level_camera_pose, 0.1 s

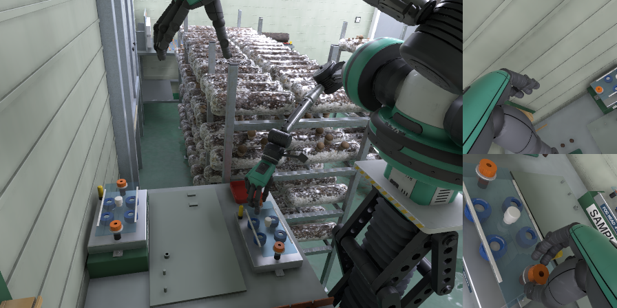R 134 636 829, 1 100 -1, -63 0 -77, 31, tips 16 23 125, 24 70 126, 6 70 125, -10 42 60, -22 40 54. L -58 114 578, 0 100 0, 98 0 22, 96, tips 15 12 123, 21 -106 124, 4 -106 125, -13 -107 122, -28 -104 102. Base. Camera 720, 3 48 87, 100 -6 0
R534659457501600499437500423031t500500500i500500500m500500500r500500500l500500500 L485528394500600500598500522096t500500500i500500500m500500500r500500500l500500500 B500500500

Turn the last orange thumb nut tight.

R533659458501600499460500409032r500498504l501498503
